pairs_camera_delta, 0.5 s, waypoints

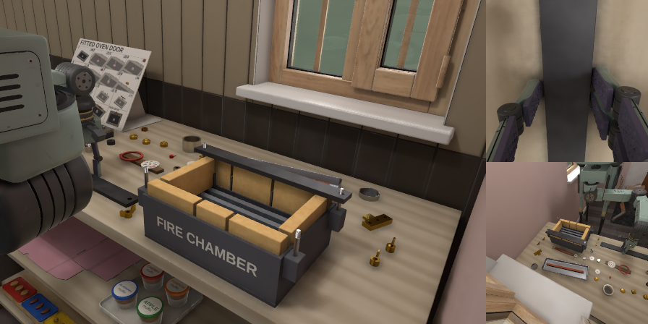R -404 31 963, -6 91 41, -58 30 -76, 49. Base. Camera 463, 6 -91 -41

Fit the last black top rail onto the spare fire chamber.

position x=+1 y=+0 z=+1 grip=-15 | base forward=+0 left=+0 turn_left=+0.0
